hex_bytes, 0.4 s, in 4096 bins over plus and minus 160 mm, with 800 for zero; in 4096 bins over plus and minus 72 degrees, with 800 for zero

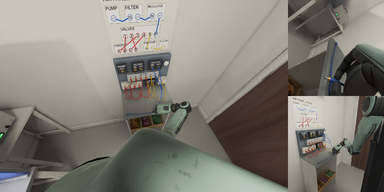R 119 791 438, -25 88 39, -97 -25 -7, 0, tips 22 43 128, 25 67 130, 8 54 76, -13 51 67. Base. Head -65 52. Camera 1625, 0 79 62, 100 0 0

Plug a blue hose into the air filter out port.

75687170F7F085A8FAFF7800800800800800800800800800800800800800800800800800
